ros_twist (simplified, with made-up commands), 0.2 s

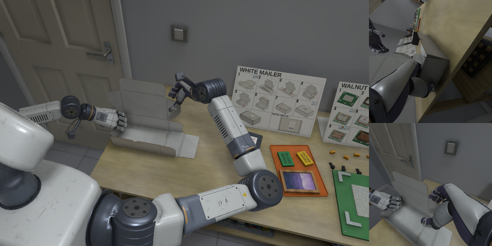R 585 -160 217, -11 58 -81, 97 24 4, 60, tips 15 10 124, 21 84 125, 4 84 126, -12 85 122, -27 85 109. L 574 82 25, 55 -13 -83, 10 99 -9, 3, tips 16 -44 122, 21 -63 124, 4 -63 125, -12 -63 121, -28 -64 109. Base. Camera -140 -375 894, 67 15 -72, 24 -97 2

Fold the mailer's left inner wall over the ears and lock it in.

right_twist: {linear: {x: -0.131, y: -0.104, z: -0.094}, angular: {x: -0.33, y: -0.26, z: 0.29}}
right_gripper: {position: 0.060}
right_thumb: {thumb_x: 0.000, thumb_y: 0.000, thumb_z: 0.000}
right_index: {index_x: 0.000, index_y: 0.000, index_z: 0.000}
right_middle: {middle_x: 0.000, middle_y: 0.000, middle_z: 0.000}
right_ring: {ring_x: 0.000, ring_y: 0.000, ring_z: 0.000}
right_little: {little_x: 0.000, little_y: 0.007, little_z: 0.000}
left_twist: {linear: {x: 0.003, y: -0.003, z: -0.016}, angular: {x: 0.18, y: -0.58, z: 0.08}}
left_gripper: {position: 0.000}
left_thumb: {thumb_x: 0.000, thumb_y: 0.000, thumb_z: 0.000}
left_index: {index_x: 0.003, index_y: -0.006, index_z: 0.005}
left_middle: {middle_x: 0.000, middle_y: 0.000, middle_z: 0.000}
left_ring: {ring_x: 0.000, ring_y: 0.000, ring_z: 0.000}
left_little: {little_x: 0.000, little_y: 0.000, little_z: 0.000}
cmd_vel: {linear: {x: 0.000, y: 0.000}, angular: {z: 0.00}}
